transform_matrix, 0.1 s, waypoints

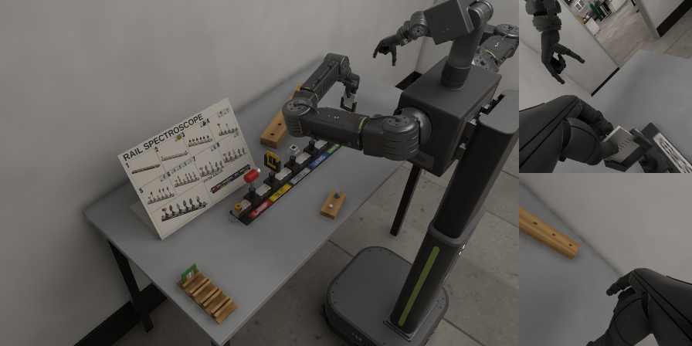R 442 -392 210, 0 1 -100, 100 0 0, 52, tips 13 -4 105, 12 83 105, 6 36 62, -8 34 55, -18 33 50. L 432 -148 171, 2 -5 -100, 3 100 -5, 0, tips 13 -33 104, 20 -45 105, 5 -45 105, -8 -36 47, -18 -36 43. Base. Camera -248 1074 1113, 48 -52 -71, -73 -68 -1
right matrix: -0.004 1.000 0.002 0.442 1.000 0.004 0.006 -0.392 0.006 0.002 -1.000 0.210; gripper: 0.052; thumb: 0.013 -0.004 0.105; index: 0.012 0.083 0.105; middle: 0.006 0.036 0.062; ring: -0.008 0.034 0.055; little: -0.018 0.033 0.050
left matrix: -0.999 0.029 0.019 0.432 0.028 0.998 -0.054 -0.148 -0.020 -0.053 -0.998 0.171; gripper: 0.000; thumb: 0.013 -0.033 0.104; index: 0.020 -0.045 0.105; middle: 0.005 -0.045 0.105; ring: -0.008 -0.036 0.047; little: -0.018 -0.036 0.043
base: 0.000 0.000 0.000

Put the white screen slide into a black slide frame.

right matrix: -0.004 1.000 0.002 0.442 1.000 0.004 0.004 -0.392 0.004 0.002 -1.000 0.210; thumb: 0.012 -0.005 0.104; middle: 0.006 0.037 0.061
left matrix: -0.999 0.029 0.018 0.433 0.028 0.998 -0.054 -0.149 -0.020 -0.053 -0.998 0.162; thumb: 0.015 -0.048 0.098; index: 0.018 -0.038 0.102; middle: 0.005 -0.037 0.102
